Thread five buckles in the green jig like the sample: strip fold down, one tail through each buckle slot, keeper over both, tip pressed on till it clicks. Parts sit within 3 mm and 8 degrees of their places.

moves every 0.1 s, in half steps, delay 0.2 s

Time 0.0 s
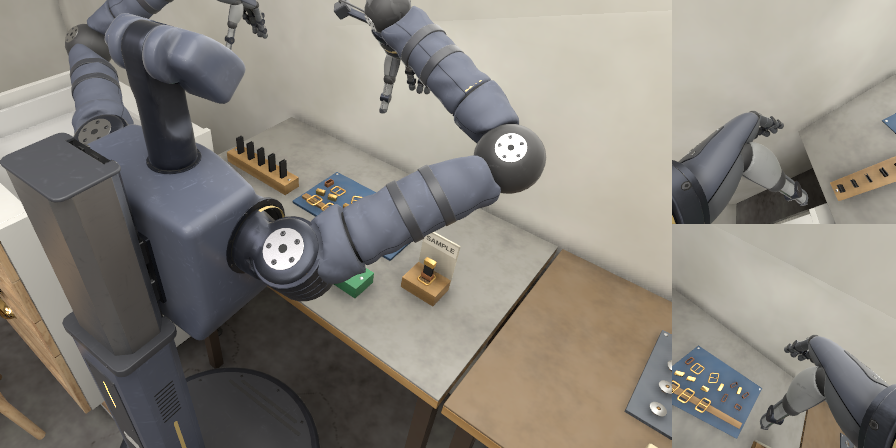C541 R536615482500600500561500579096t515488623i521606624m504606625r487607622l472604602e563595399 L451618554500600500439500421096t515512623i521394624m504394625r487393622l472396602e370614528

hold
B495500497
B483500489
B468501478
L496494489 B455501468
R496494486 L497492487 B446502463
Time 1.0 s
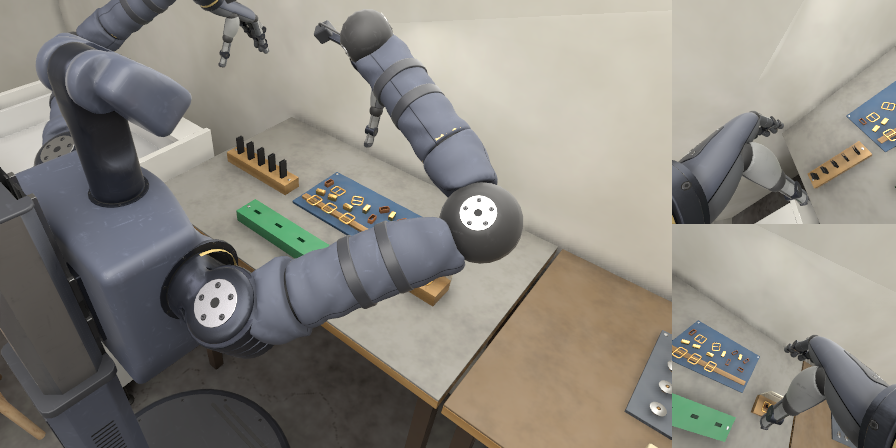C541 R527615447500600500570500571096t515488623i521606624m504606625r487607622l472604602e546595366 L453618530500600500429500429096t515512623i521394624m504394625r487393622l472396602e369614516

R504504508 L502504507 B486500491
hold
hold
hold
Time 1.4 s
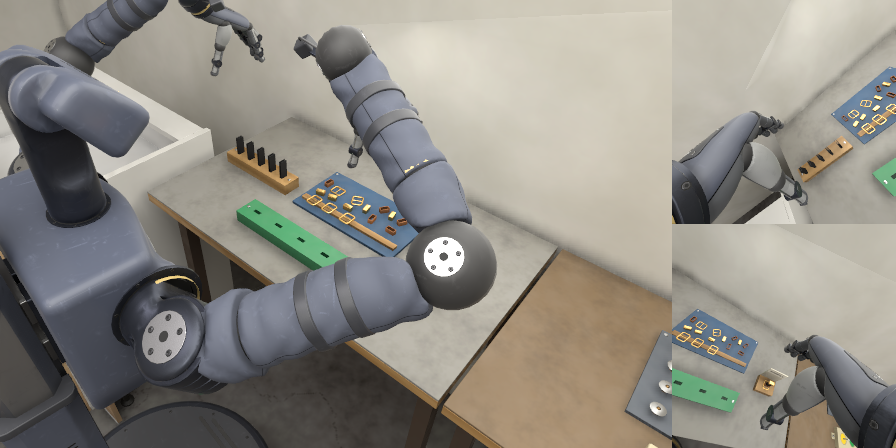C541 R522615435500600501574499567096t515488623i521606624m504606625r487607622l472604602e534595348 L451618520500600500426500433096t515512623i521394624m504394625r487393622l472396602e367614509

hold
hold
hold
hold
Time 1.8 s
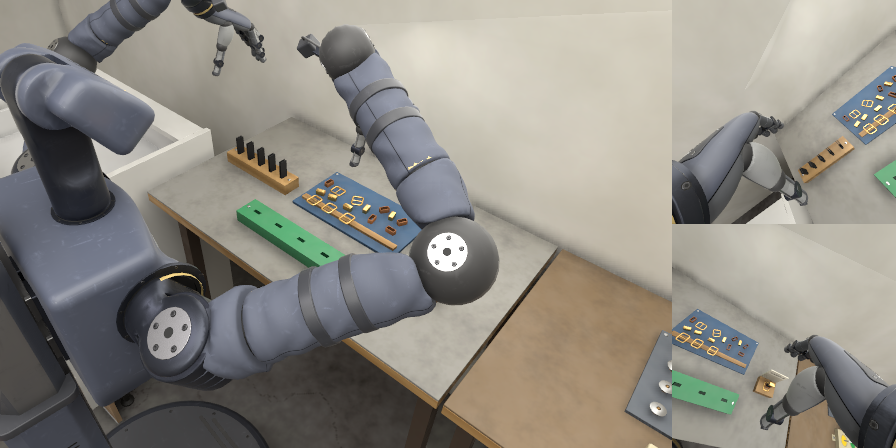C541 R523615436500600500574500568096t515488623i521606624m504606625r487607622l472604602e535595349 L452618521500600500426500432096t515512623i521394624m504394625r487393622l472396602e367614510

hold
Li499500500m500505500r500501500
Li497500500m500529496r500518501l500505503
Li496500500m501553477r500547490l503533506
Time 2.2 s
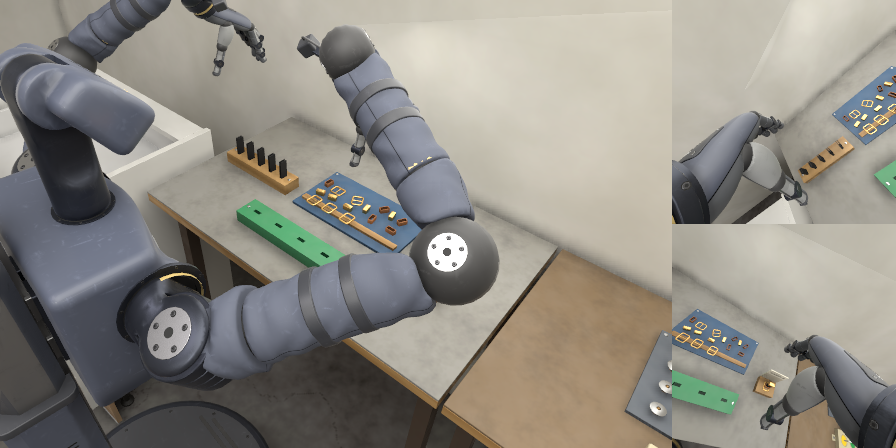C541 R523615436500600500574500568096t515488623i521606624m504606625r487607622l472604602e535595349 L452618521500600500426500432096t515512623i521394624m504394625r487393622l472396602e367614510

Li495500500m502552460r502563461l507560489
Lm502531455r503544450l507557460
Lm501511471r502518458l502530455
Ll501505469
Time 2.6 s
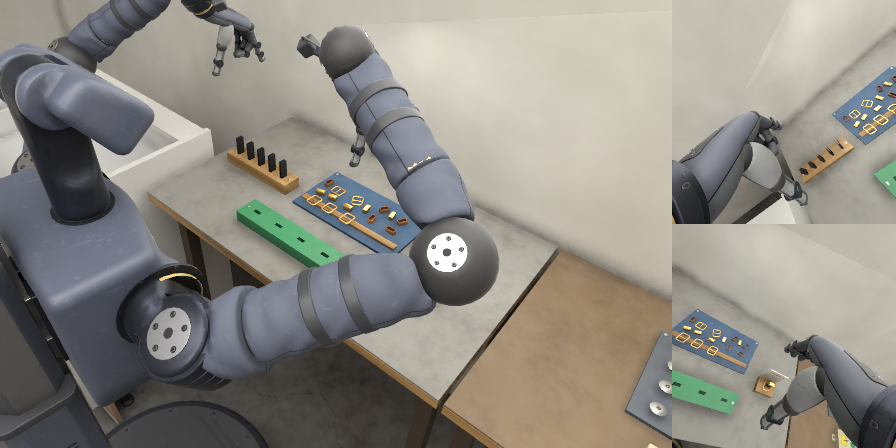C541 R523615436500600500574500568096t515488623i521606624m504606625r487607622l472604602e535595349 L452618521500600500426500432074t515512623i516395624m505451595r489453598l477445602e367614510

Ll500500491
Lr500500497l501500496
hold
Lt500498500i500504501
R504500498 L506510499t500490502i500516502
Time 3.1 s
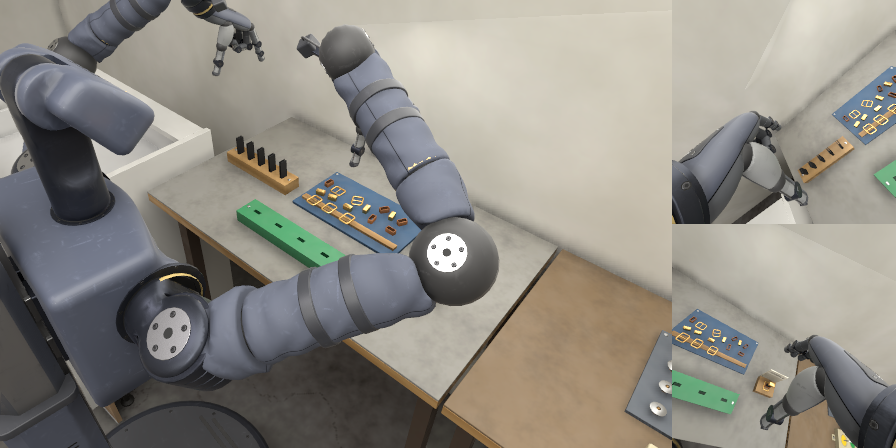C541 R523615436500600500574500568096t515488623i521606624m504606625r487607622l472604602e535595349 L452618521500600500426500432071t515512623i515395624m506457575r490460567l479462561e367614510

R511500496 L513528497500498500500t500487501i500517501
R523500490 L528558494500496500500t500485501i500513501
R535500485 L543586491500494500500t500489500i500511500
R546500481 L556606489500492500500t500489500i500512500
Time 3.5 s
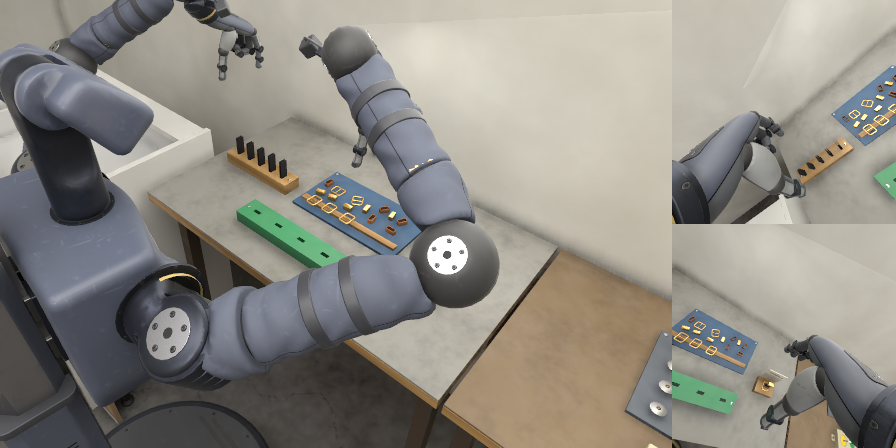C541 R524615435500600500574500568096t515488623i521606624m504606625r487607622l472604602e535595349 L454622521500600500427500432052t515501625i515411625m506457575r490460566l479461560e367615510

R555500477 L558614488500492500500t500488500i500510500
R563500474 L558618488500492500500t500489500i500512500e529528508
R567498472 L556618489500492500500t500490500i500505500
R571500470 L546610491500494500500t500491500i500506500
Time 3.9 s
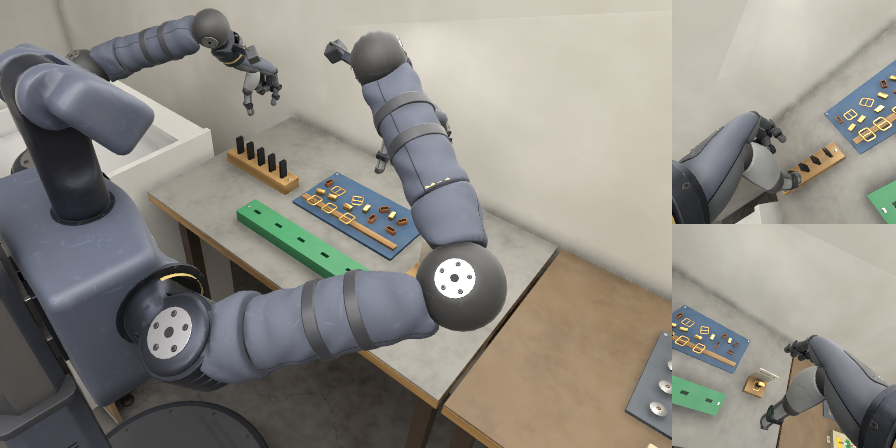C541 R534615431500600500574500568096t515488623i521606624m504606625r487607622l472604602e536599343 L465645519500600500431500428032t515487625i515423626m506457574r490460566l479461560e372622512

R574500470 L535600492501496498500t500493499i501511498m500500499r500500499l500499499
R574500470 L519576495501496498500t500501500i500502500m500499500r500500499
R571498470 L507548498t500495499i500506499
R567500472 L502522501t500499500i499496500m500500501r500500501
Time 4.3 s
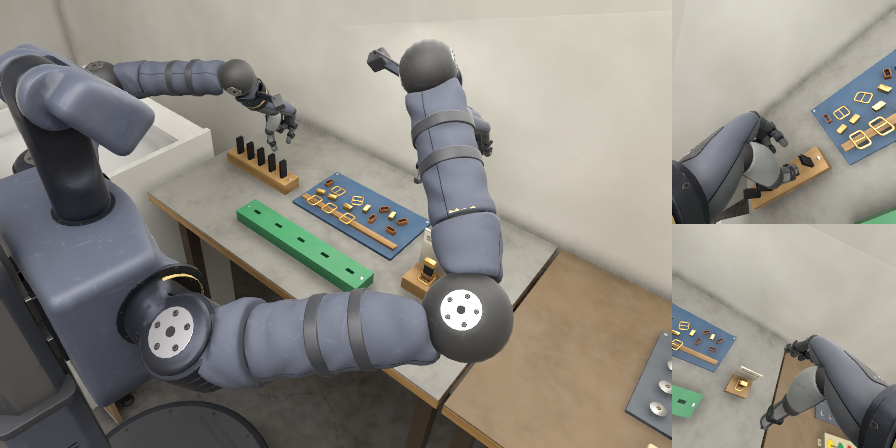C541 R550615425500600500574500568096t515488623i521606624m504606625r487607622l472604602e537603337 L474668517500600500434500425016t515477624i516434625m506457574r490460566l479461559e378629513

R561500475 L500508500i499498500
R553500479e499502486
R546498481
R533498485
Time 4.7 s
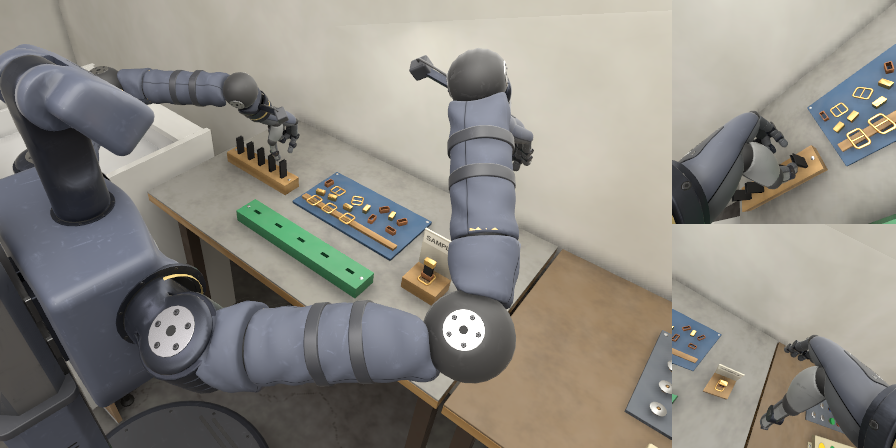C541 R564615419500600500574500568096t515488623i521606624m504606625r487607622l472604602e538606333 L475672517500600500434500425016t515476624i515432625m506457575r490460566l479460559e379632513

R522500489
R512500494
hold
hold
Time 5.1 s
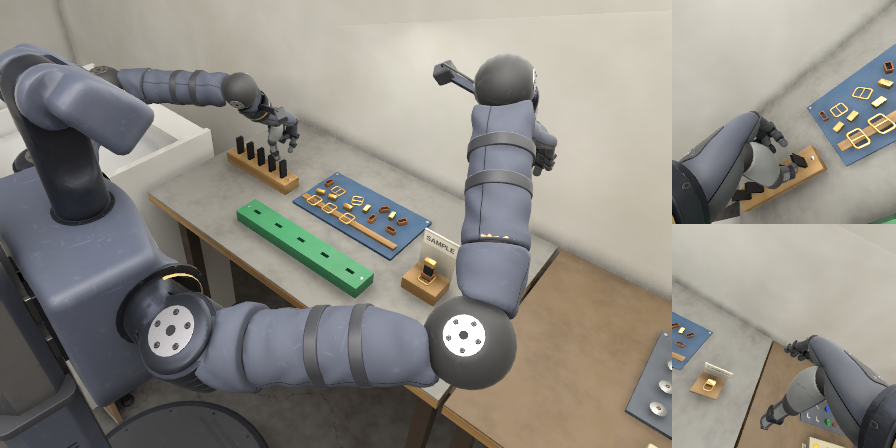C541 R570615416500600500574500568096t515488623i521606624m504606625r487607622l472604602e538607331 L475672517500600500434500425016t515476624i515431625m506457575r490460566l479460559e379632513

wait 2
L497508500
L494518501
L493530499
L496538499
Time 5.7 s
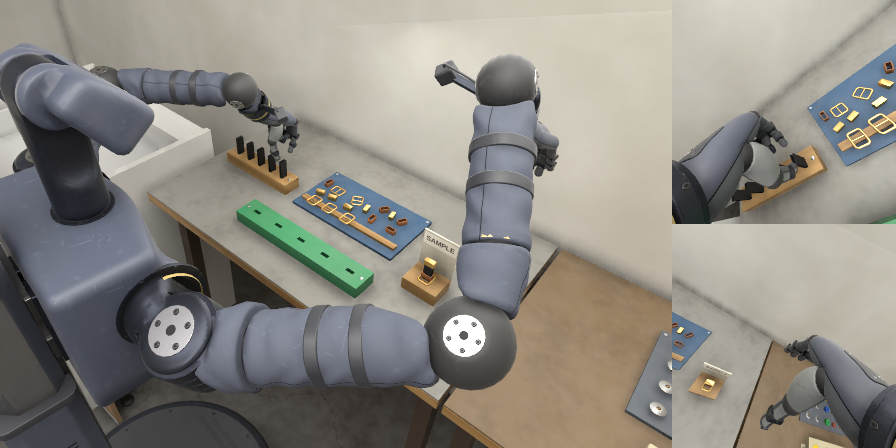C541 R571615416500600500574500568096t515488623i521606624m504606625r487607622l472604602e538607331 L475672517500600500434500425016t515476624i515431625m506457575r490460566l479460559e379632513

L498532499
L500520500
L498510499
hold
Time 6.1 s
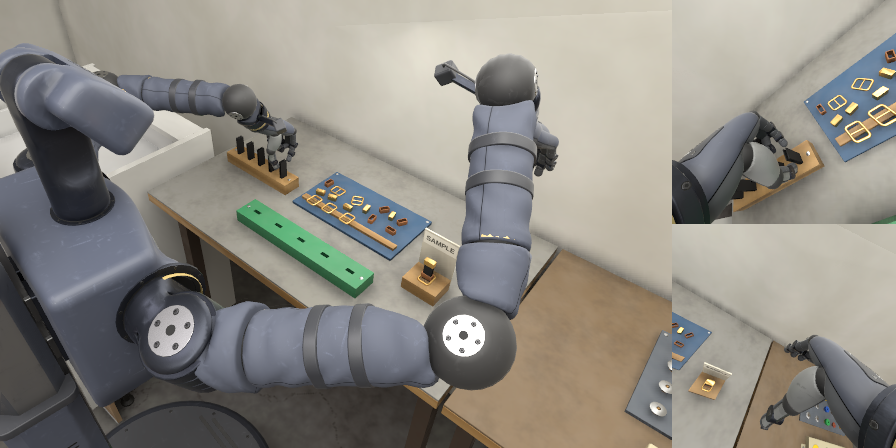C541 R570615416500600500574500568096t515488623i521606624m504606625r487607622l472604602e538607331 L474679517500600500434500425016t515476624i515431625m506457575r490460566l479460559e378635513

hold
hold
Lt500496500i500504500
hold
Lt500496500i500505500
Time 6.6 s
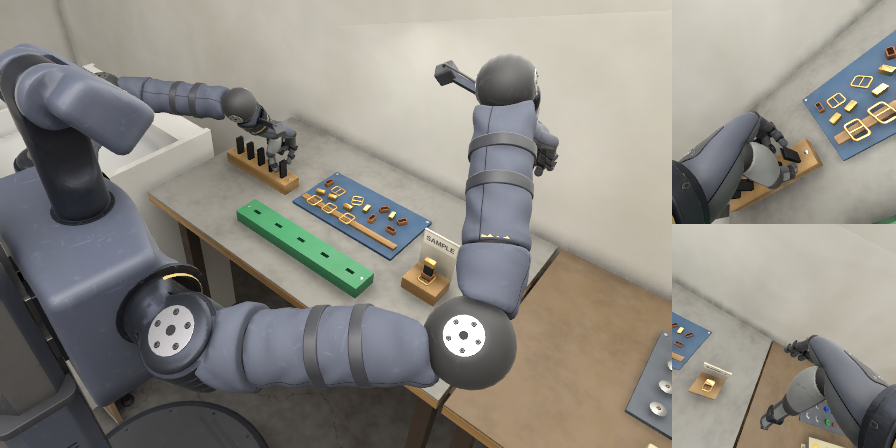C541 R570615416500600500574500568096t515488623i521606624m504606625r487607622l472604602e538607331 L474680517500600500434500425016t515476624i515431625m506457575r490460566l479460559e377635513

Lt499496500i500505500
Li500505500
Lt500497500i501505500
Lt500499500i500501500
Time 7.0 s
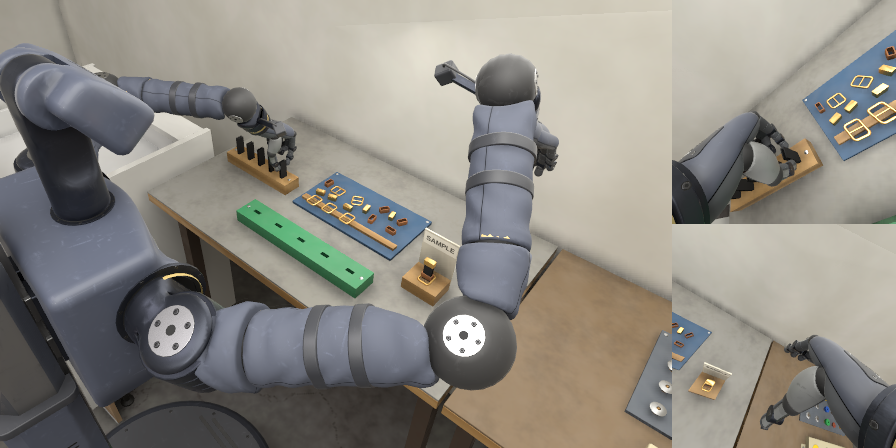C541 R570615416500600500574500568096t515488623i521606624m504606625r487607622l472604602e538607331 L474680517500600500434500425008t515470624i515437625m506457575r490460566l479460559e377635513

Lt501496499i501505499m500500499r500500499
Lt501490497i501510496m500500497r500500497l500500498
Lt501486496i502514495
L500492500t501487496m500500497r500500497l501500497
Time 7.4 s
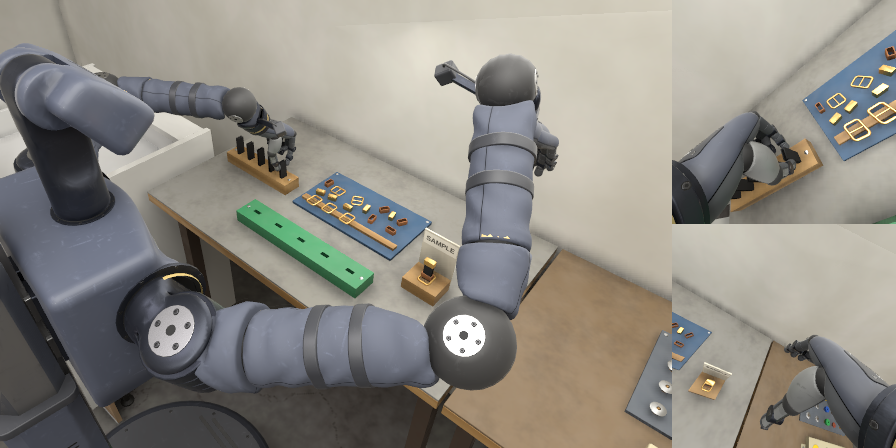C541 R570615416500600500574500568096t515488623i521606624m504606625r487607622l472604602e538607331 L474680517500600500434500425006t515469624i516439626m506457574r490460566l479460559e377635513

L500478500t501486496i502513496m500500497r500500497
L502458494498502499500m500500497r500500497l501499498
L508442484498508499500m500500497r500500497l500499498e506474502
L520444460498522499500e510474500
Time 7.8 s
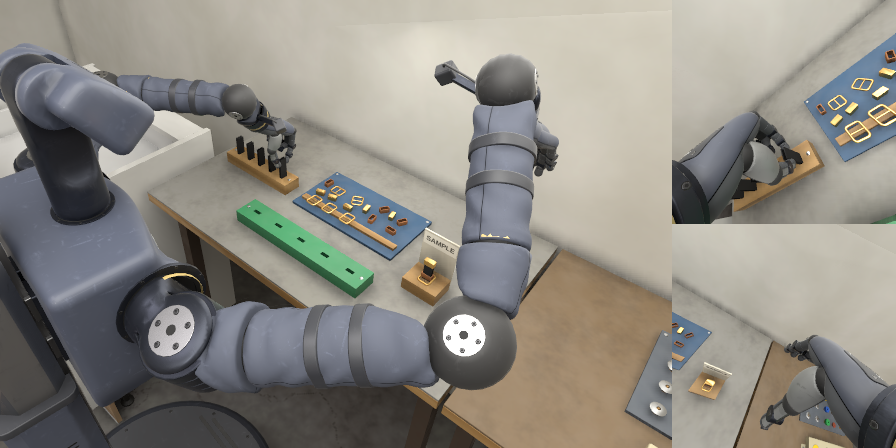C541 R570615416500600500574500568096t515488623i521606624m504606625r487607622l472604602e538607331 L474677517500600500434500425005t515469624i516440625m506456570r490460562l479460556e378634513

L535460428498540496500m500500497r500499497l500500498e520482501
L547480404497554495500
L552492395496562492500t502486496m500500497r500499498l500499498
L551500392496562492500
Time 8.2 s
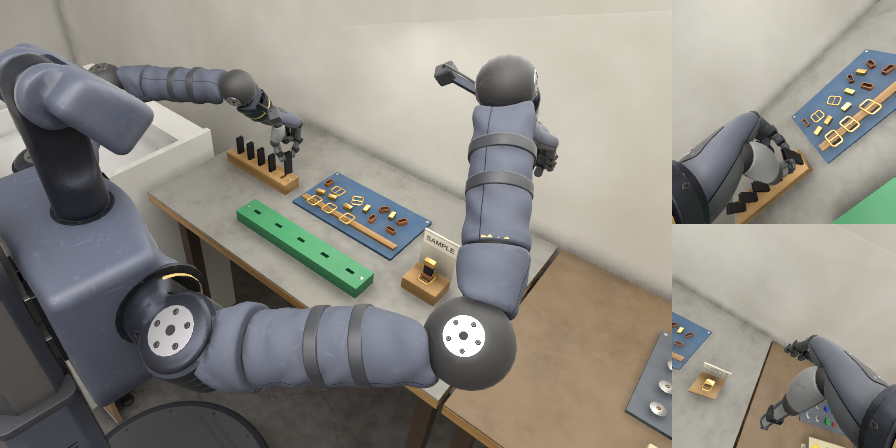C541 R570615416500600500574500568096t515488623i521606624m504606625r487607622l472604602e538607331 L479667506502600498420501440005t515469624i516440625m506456567r490460559l479459553e380630513

L553502391496562492500m500500497r500499498l500499498
L553504391498562490500e554510497
L553502391499562489500
L551502392499562489500m500499499r499498499
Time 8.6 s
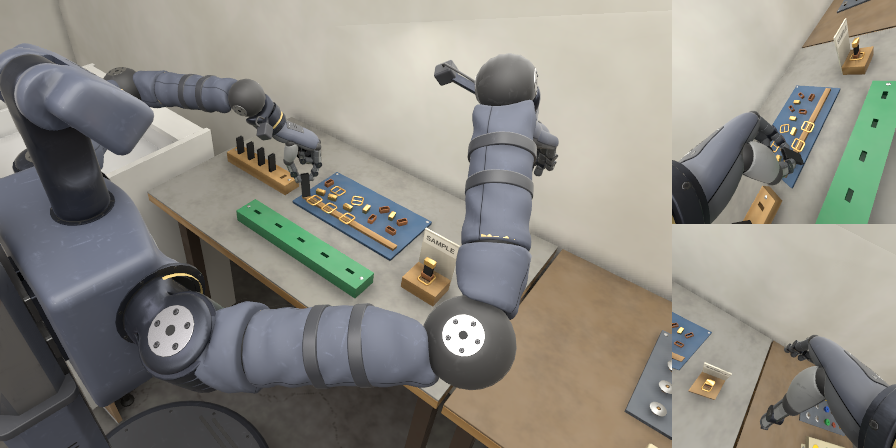C541 R570615416500600500574500568096t515488623i521606624m504606625r487607622l472604602e538607331 L491667482506600495402505482005t515468624i516440625m506456564r490459557l478458551e389632513

L551502392499562489500
L553504391502560488500
L553506391502560488500e587516473
L548510403502556488500e578516471
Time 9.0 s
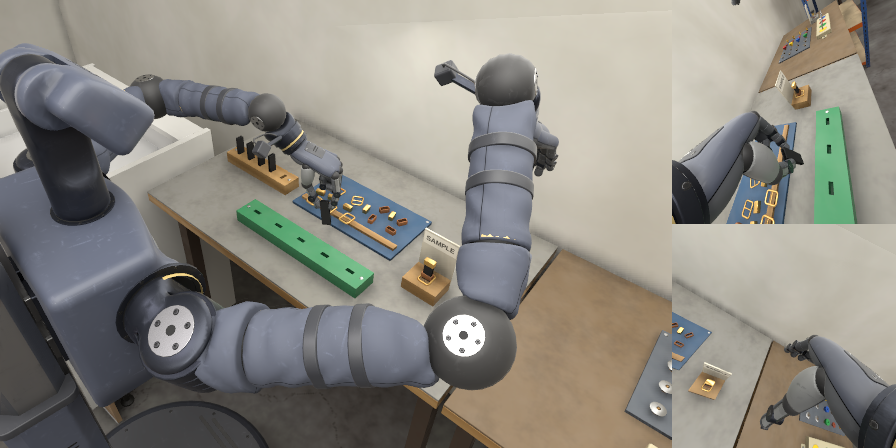C541 R570615416500600500574500568096t515488623i521606624m504606625r487607622l472604602e538607331 L502668459510599491404512527005t515468624i516440625m506455563r490457556l478458551e403635511

L540518419502546488500
L527524442502532491500
L514524470499518494500
L503518490
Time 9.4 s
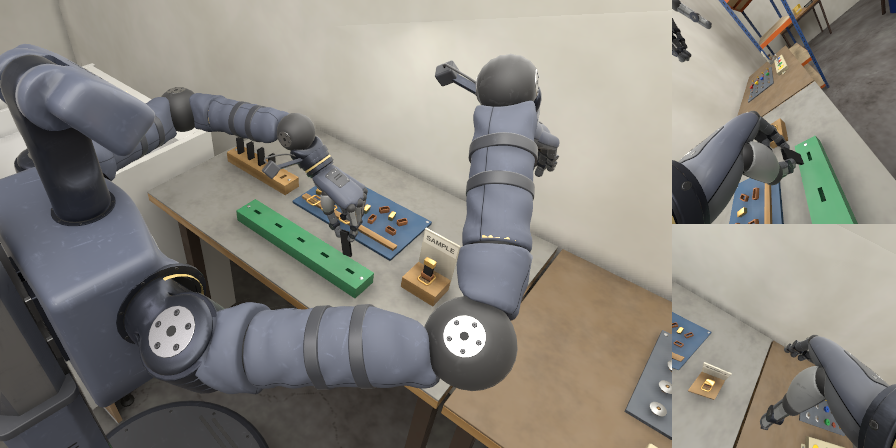C541 R571615416500600500574500568096t515488623i521606624m504606625r487607622l472604602e538607331 L512671439514598488422518560005t515468624i516440625m506455563r490457556l478458551e420639505

L500510500
L500502500500500500500
hold
hold
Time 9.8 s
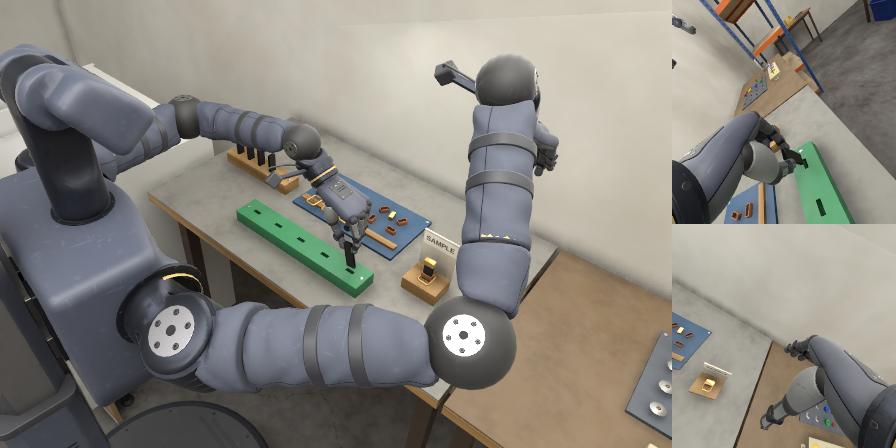C541 R570615416500600500574500568096t515488623i521606624m504606625r487607622l472604602e538607331 L513674437515598487426520564005t515468624i516440625m506455563r490457556l478458551e423642503

hold
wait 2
L497510503498498499500
L496518505497496497500
L496520502
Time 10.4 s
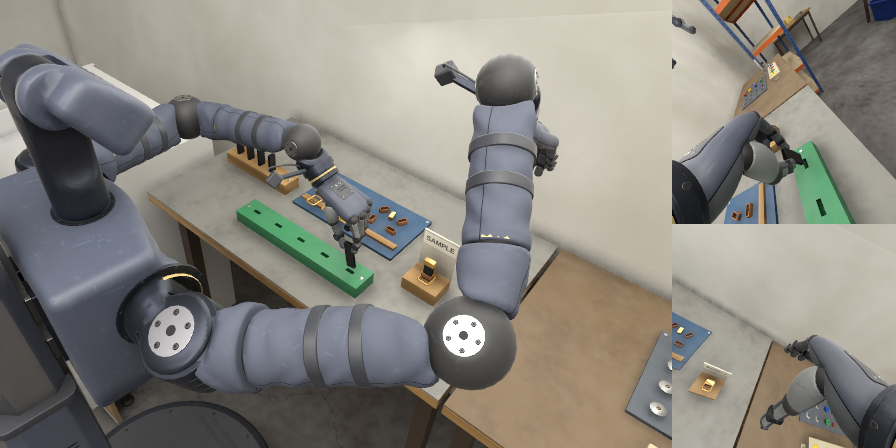C541 R570615416500600500574500568096t515488623i521606624m504606625r487607622l472604602e538607331 L513674437514598487426519564005t515468624i516440625m506455563r490457556l478458551e423642503

L497514500498500499500
L497508503
L496502505
L500500500505500507500
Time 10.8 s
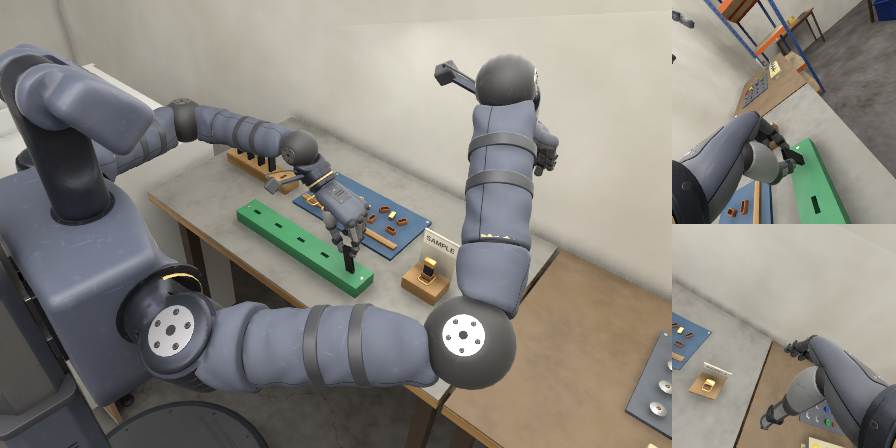C541 R570615416500600500574500568096t515488623i521606624m504606625r487607622l472604602e538607331 L512677437516598486425521563005t515468624i516440625m506455563r490457556l478458551e422645504

L504500495510500513500
L509500492515500517500
L512502489518500519500
L510506490516500518500
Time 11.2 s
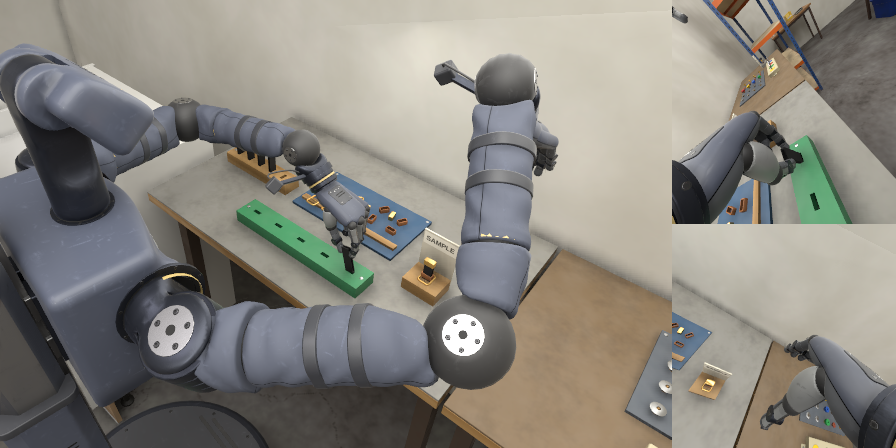C541 R570615416500600500574500568096t515488623i521606624m504606625r487607622l472604602e538607331 L512678438512599489424516563006t515468624i516440625m506455563r490457556l478458551e424643503

L509508492511500512500
L505512497506500505500
L501514498503500503500
L500510500
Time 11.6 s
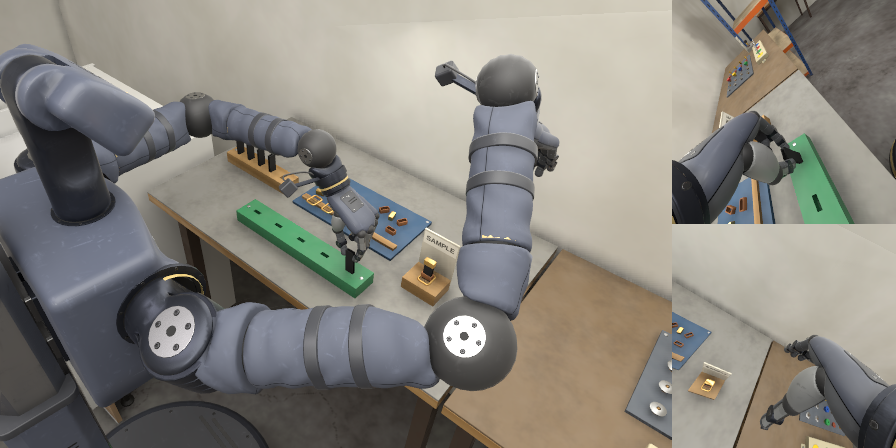C541 R571615416500600500574500568096t515488623i521606624m504606625r487607622l472604602e538607331 L514679436500600499423500564005t515468624i516440625m506455563r490457556l478458551e432638498

hold
hold
Lt501490497i501510497
Lt500497499i500503499
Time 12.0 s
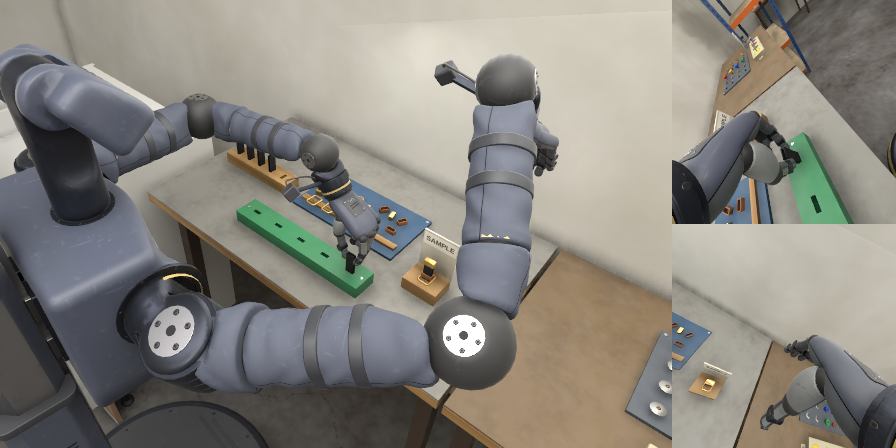C541 R570615416500600500574500568096t515488623i521606624m504606625r487607622l472604602e538607331 L514681436499600501423499564005t515468624i516440625m506455563r490457556l478458551e433638498

Lt500501500i500499500
Lt500502500i500498500
Lt500503500i500497500
L500500500t500504500i499496500
Lt500505500i499493500m500501505r500502504l500502504
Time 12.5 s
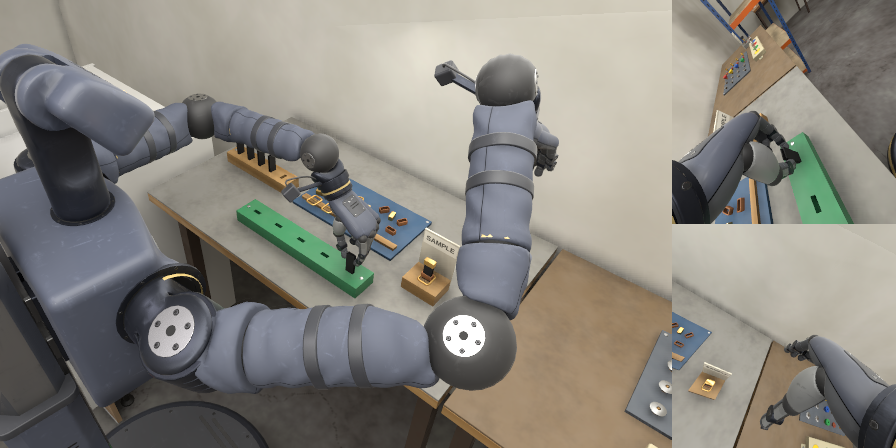C541 R570615416500600500574500568096t515488623i521606624m504606625r487607622l472604602e538607331 L514681436499600501423499564008t515470624i515438626m506455563r490457556l478458551e433638498

Lm500501504l500501503
Li500497500m500501508r500502507l501502506
Lm500500505r500500504l501500503
L500496500r500500502l500500503
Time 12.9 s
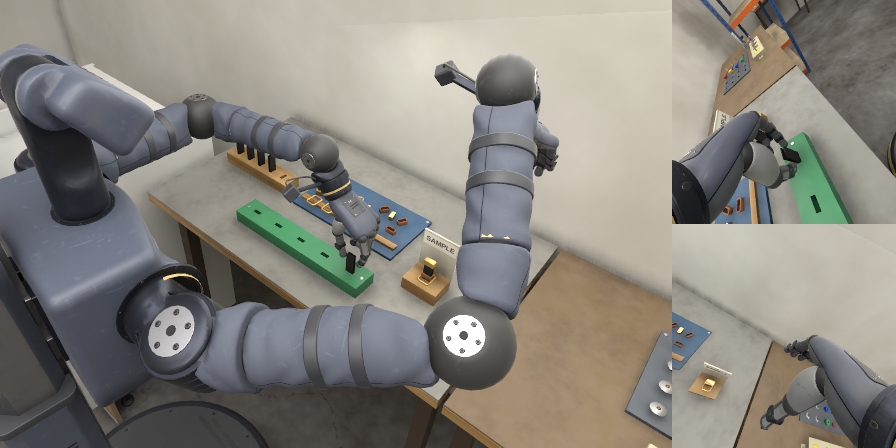C541 R571615416500600500574500568096t515488623i521606624m504606625r487607622l472604602e538607331 L514681436499600501423499564016t515475624i515432626m506456566r490459559l478460553e433638498

L500482500m500500502r500500502l500500502
L499466502500498500500m500500502r500500502e497478503
L491456514500492500500m500500502r500500502e486472511
L481456533500484500500m500500502r500500502l501500501e472468521
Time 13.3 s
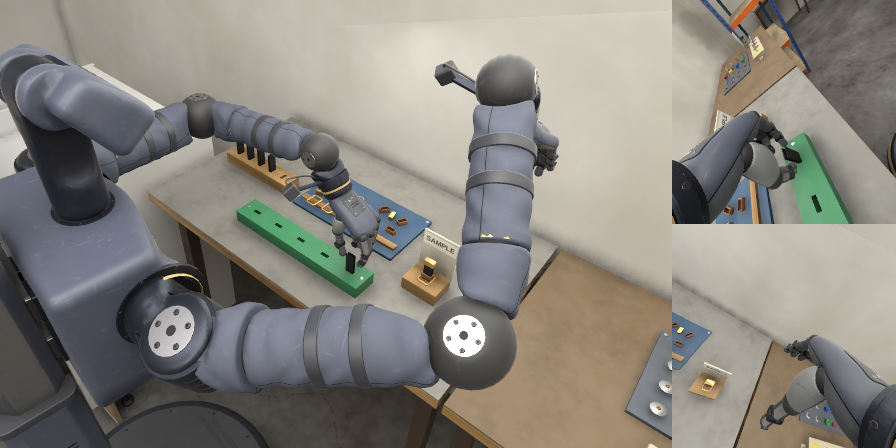C541 R571615416500600500574500568096t515488623i521606624m504606625r487607622l472604602e538607331 L514679436499600501423499564017t515476624i515431626m506456571r490459563l478460557e433638498

L461472567500468500500m500500502
L446484595500452500500r500501501
L438492612500444500500
L436498613500442500500l500501501
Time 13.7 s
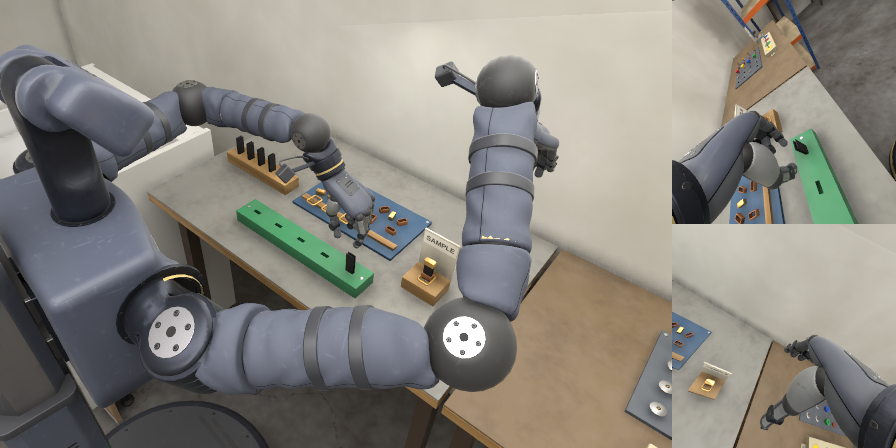C541 R571615416500600500574500568096t515488623i521606624m504606625r487607622l472604602e537607331 L510671443499600501416499554017t515476624i515431626m507457573r490459565l479460559e426632502

L436500613500442500500e397492532
L438498615500442500500e401490523
L437498616502442501500e408490515
L435500615502442501500e413496509
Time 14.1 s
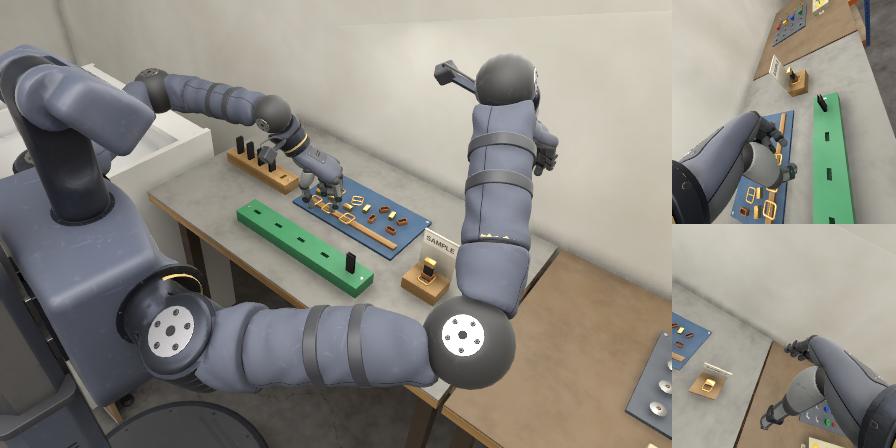C541 R570615416500600500574500568096t515488623i521606624m504606625r487607622l472604602e538607331 L497670467499600500401499514017t515476624i515431626m507457574r490460566l479461560e404630511

L436498613501442498500e421498503
L438498615500442500500e429498499
L438498615502442501500e436496497
L438500612502442501500
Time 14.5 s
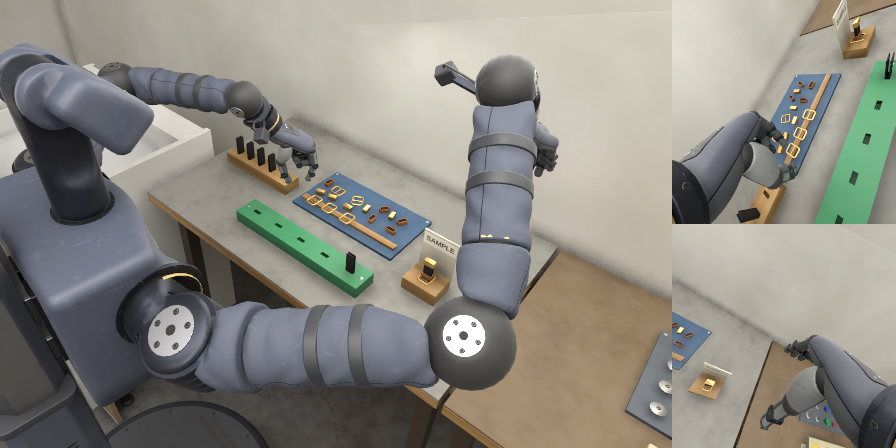C541 R570615416500600500574500568096t515488623i521606624m504606625r487607622l472604602e538607331 L484670492500600500404500472017t515476624i515431626m507457574r490460566l478461560e385629513

L444502601500448500500
L453506586500456500500
L468510559502470501500
L482512532502484501500
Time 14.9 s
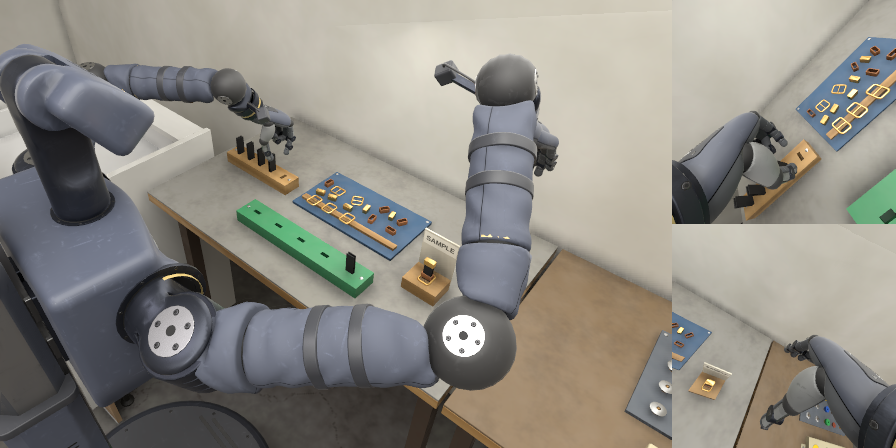C541 R570615416500600500574500568096t515488623i521606624m504606625r487607622l472604602e538607331 L471670515500600500424500435017t515476624i515431626m507457574r490460566l478461560e372629513

L493508512
L499502504500498500500
L500500500
hold
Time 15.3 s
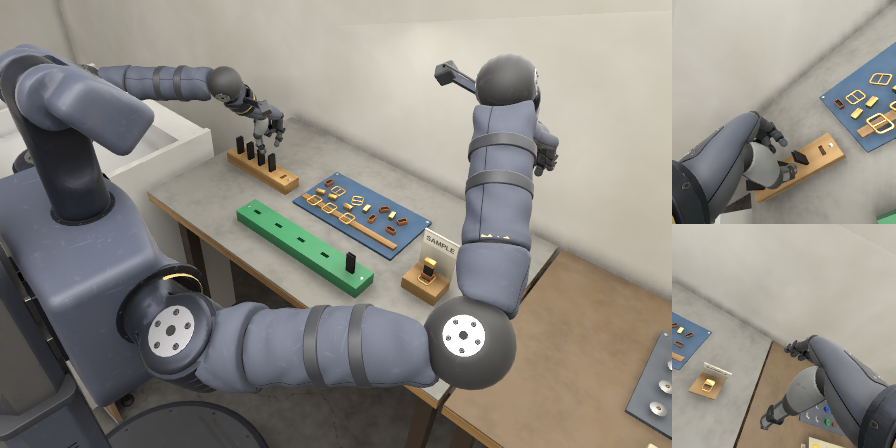C541 R570615416500600500574500568096t515488623i521606624m504606625r487607622l472604602e538607331 L466672524500600500434500425017t515476624i515431626m507457574r490460566l478461560e369631512

hold
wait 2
L501508498
L503518497
L503530497
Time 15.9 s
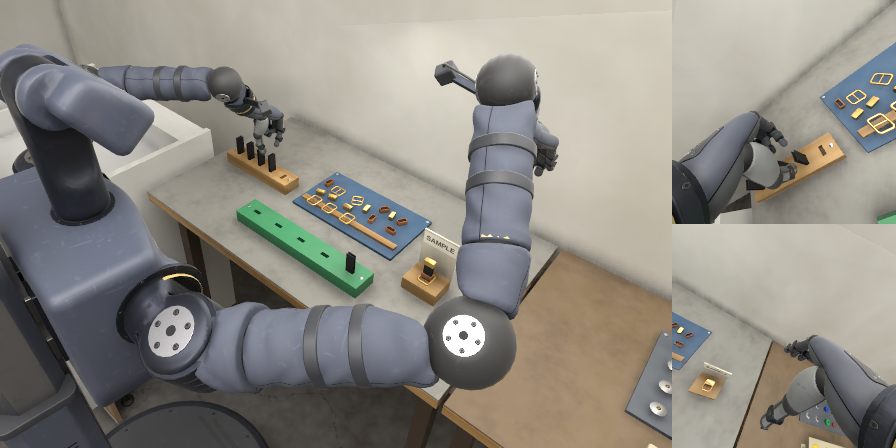C541 R570615416500600500574500568096t515488623i521606624m504606625r487607622l472604602e538607331 L466672524500600500435500424017t515476624i515431626m507457574r490460566l478461560e369631512

L501536498
L501530498
L500520500
hold
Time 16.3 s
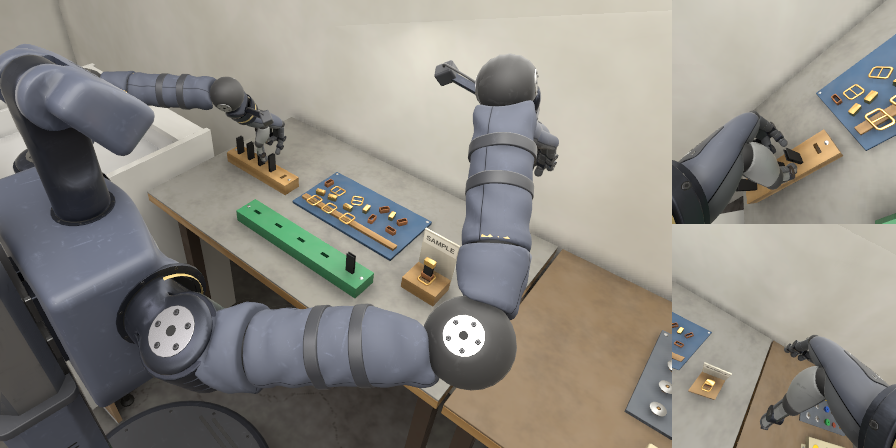C541 R570615416500600500574500568096t515488623i521606624m504606625r487607622l472604602e538607331 L466679523500600500435500424017t515476624i515431626m507457574r490460566l478461560e369633512

hold
L500500500
hold
Lt500497500i500505500
Lt500496500i500506500
Li500506500
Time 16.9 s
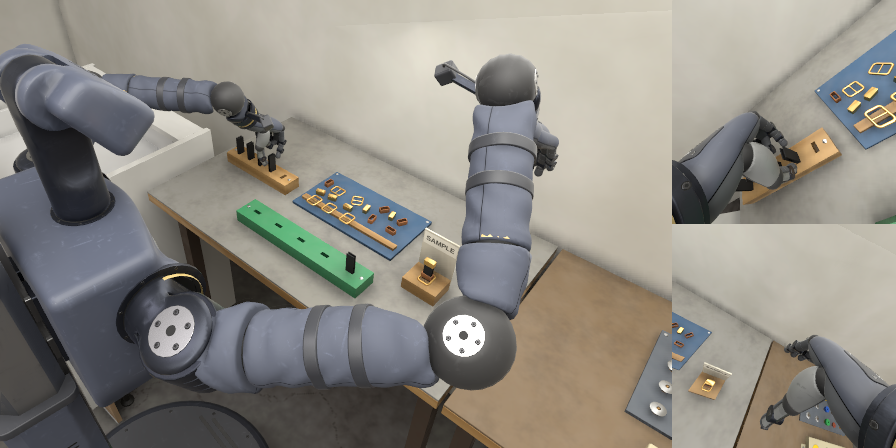C541 R570615416500600500574500568096t515488623i521606624m504606625r487607622l472604602e538607331 L466681523500600500435500424017t515476624i515431626m507457574r490460566l478461560e369634512

Lt500496501i500506500
Lt500497500i501506500
Lt500496500i501506500
Lt500498499i500503499
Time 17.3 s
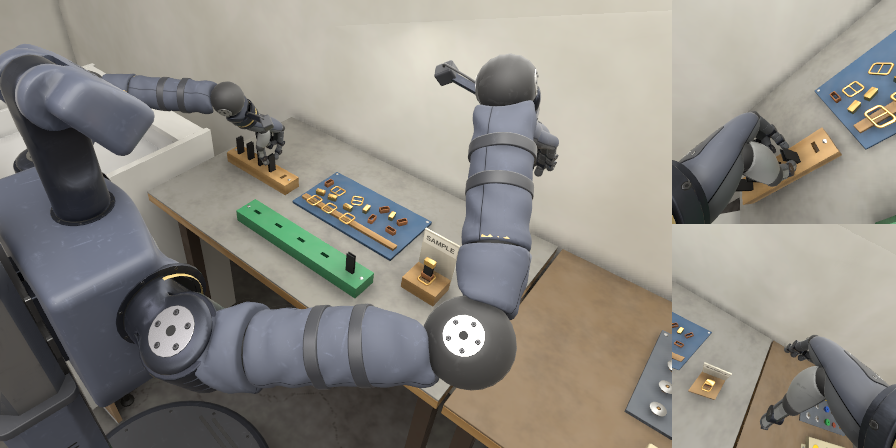C541 R570615416500600500574500568096t515488623i521606624m504606625r487607622l472604602e538607331 L466681523500600500435500424008t515471625i515438626m507457574r490460566l478461560e369634512

Lt501493498i501508497m500500499r500500499l500499499
Lt501487496i502512495m500500497r500500497l501500497
Lt501484496i502514495l501499497
L498496499m500500497r500500497
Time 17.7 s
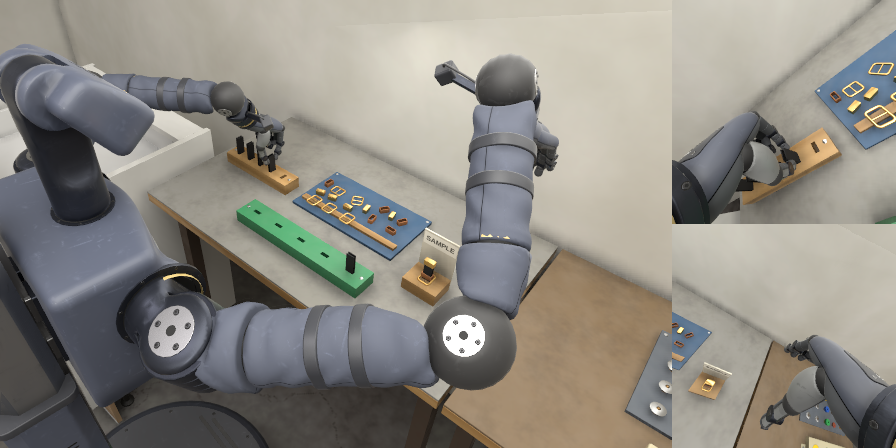C541 R570615416500600500574500568096t515488623i521606624m504606625r487607622l472604602e538607331 L466681523500600500435500424006t515470624i516441625m507457574r490460565l478461559e369634512

L498482499m500500497r500500497l501499497e499486502
L501464496501502498500t502486496m500500497
L507448485501510498500m500500497r500500497l500500498
L515440466498520499500m500500497r500499497l500500498
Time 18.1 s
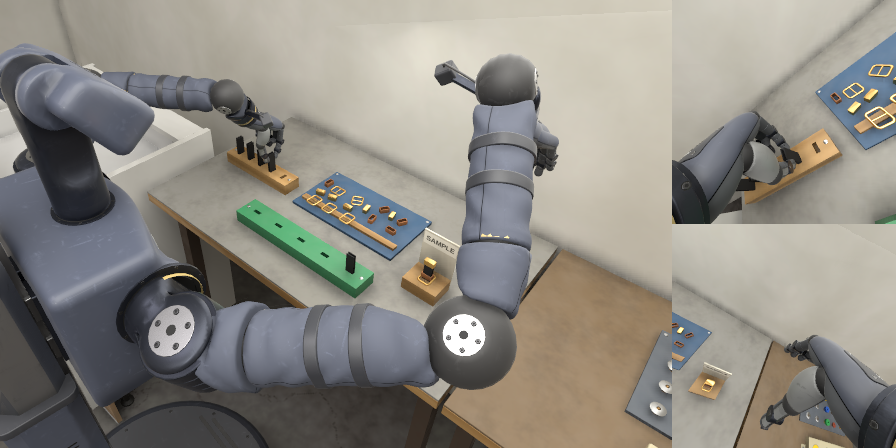C541 R570615416500600500574500568096t515488623i521606624m504606625r487607622l472604602e538607331 L466678523500600500434500424005t515469624i516441625m507456570r490460561l479460556e369633512

L530454431497540497500
L543474403497558495500m500500497r500499498l500499498
L550492388496568492500
L549500385496570492500m500500497r500499498l500499498e533504504
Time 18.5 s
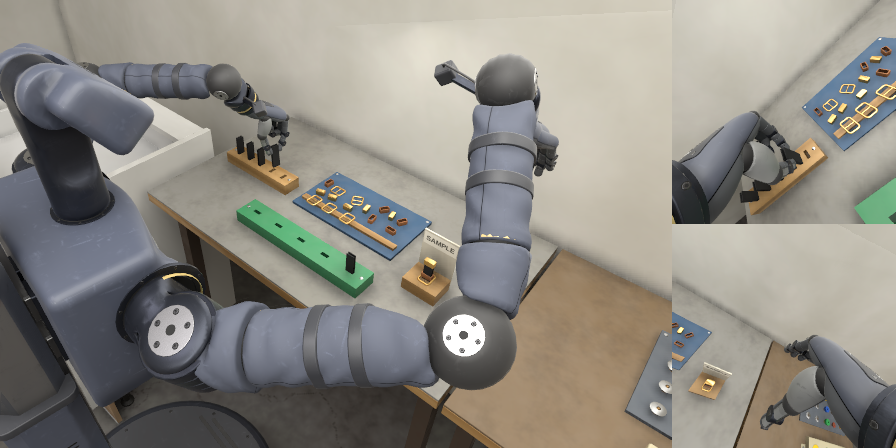C541 R570615416500600500574500568096t515488623i521606624m504606625r487607622l472604602e538607331 L471668513502600499420501440005t515469624i516441625m507456567r490459558l479460553e370629512

L550504384498570490500e543504504
L550504384498570490500e547508505
L550504384499570489500m500499499r499499499e562514504
L552504385499570489500e571514501
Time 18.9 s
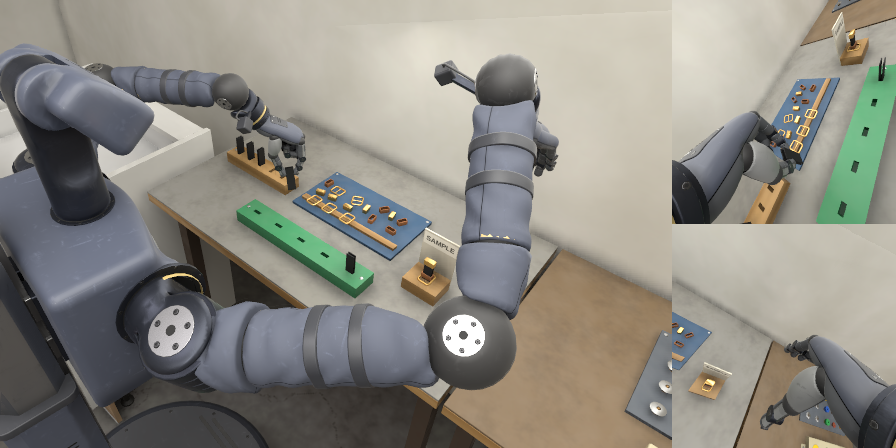C541 R570615416500600500574500568096t515488623i521606624m504606625r487607622l472604602e538607331 L482668488506600495401506487005t515469624i516441625m507456564r490458556l478459551e377630513

L550506384500570487500
L550508388500568487500
L544514399500560487500
L536520418502550488500
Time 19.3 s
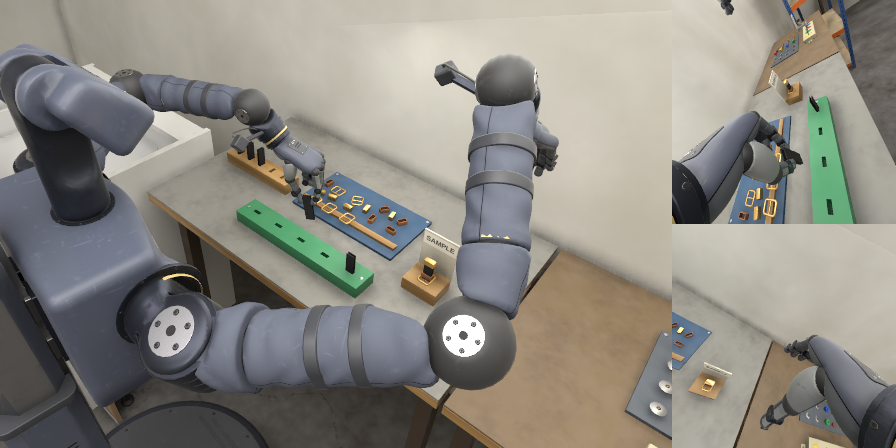C541 R571615416500600500574500568096t515488623i521606624m504606625r487607622l472604602e538607331 L493669463511599491408513537006t515469624i516441625m507455563r490458556l478459551e392633513

L522526448501532493500
L510524475501514496500
L502516494500504497500
hold
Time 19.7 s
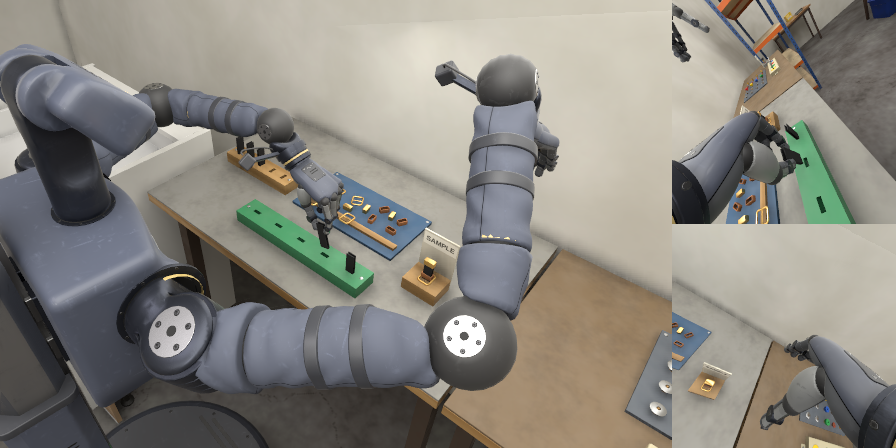C541 R571615416500600500574500568096t515488623i521606624m504606625r487607622l472604602e538607331 L499673448514598488425518564006t515469624i516441625m507455563r490458556l478459551e407639510

hold
hold
hold
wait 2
L499506502499500502500
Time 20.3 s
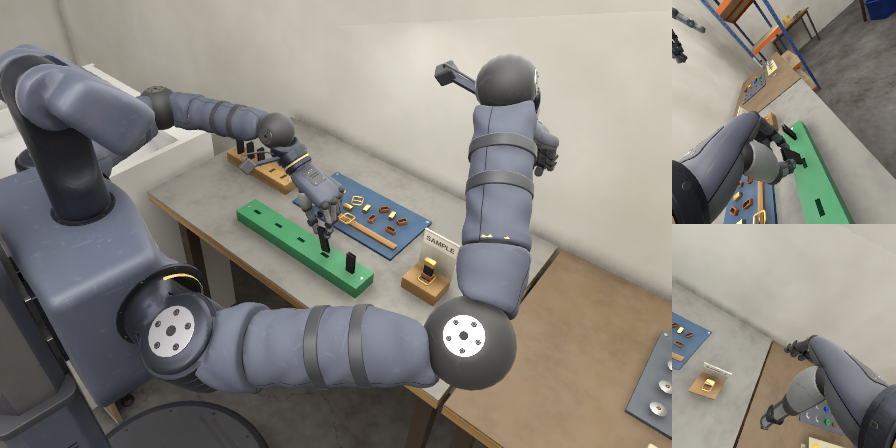C541 R571615416500600500574500568096t515488623i521606624m504606625r487607622l472604602e538607331 L499674448515598488426519564006t515469624i516441625m507455563r490458556l478459551e407641510

L497512503496500502500
L497516503
L497514503e497498500
L497508503e496494502
L496502505e497498500
